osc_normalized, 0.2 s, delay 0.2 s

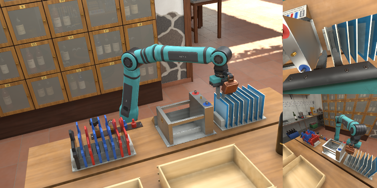R 471 532 1073, 0 0 -100, -20 98 0, 20. Base. Camera 1771 102 1829, -89 1 -46, 7 99 -12

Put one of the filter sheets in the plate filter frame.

[0.000, 0.001, -0.008, 0.000, 0.000, 0.000, 0.63, 0.000, 0.000, 0.000]
